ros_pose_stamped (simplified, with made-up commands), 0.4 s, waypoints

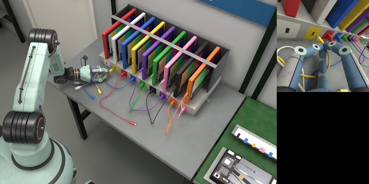R 535 135 45, 77 -61 -17, -61 -79 7, 1, tips 0 -7 146, 8 4 147, -8 4 147. Base. Camera -179 -655 1205, 48 38 -79, 61 -79 -1
pose: {position: {x: 0.5346, y: 0.1350, z: 0.0449}, orientation: {x: 0.732, y: -0.227, z: 0.599, w: 0.235}}
gripper: {position: 0.0007}
thumb: {thumb_x: 0.0000, thumb_y: -0.0072, thumb_z: 0.1463}
index: {index_x: 0.0084, index_y: 0.0037, index_z: 0.1468}
middle: {middle_x: -0.0077, middle_y: 0.0038, middle_z: 0.1469}
base: {forward: 0.0000, left: 0.0000, turn_left: 0.000}

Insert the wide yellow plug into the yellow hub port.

pose: {position: {x: 0.5388, y: 0.1347, z: 0.0428}, orientation: {x: 0.732, y: -0.227, z: 0.599, w: 0.234}}
gripper: {position: 0.0000}
thumb: {thumb_x: 0.0000, thumb_y: -0.0014, thumb_z: 0.1435}
index: {index_x: 0.0002, index_y: -0.0001, index_z: 0.1421}
middle: {middle_x: 0.0009, middle_y: -0.0001, middle_z: 0.1421}
base: {forward: 0.0000, left: -0.0003, turn_left: 0.000}
